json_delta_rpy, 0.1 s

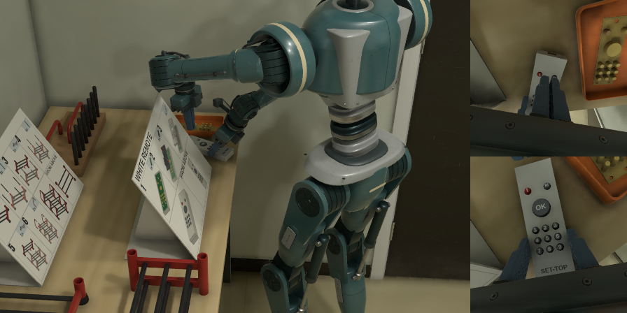R 408 144 26, 47 18 -87, 38 -93 1, 51. L 496 180 80, -11 -5 -99, 38 -92 0, 2. Base. Camera -1093 1237 1272, 65 -51 -57, -61 -79 0

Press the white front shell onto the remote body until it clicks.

{"right": {"grip": 0.38}, "left": {"position": {"x": -0.2, "y": -0.1, "z": 5.9}, "grip": 0.38}}
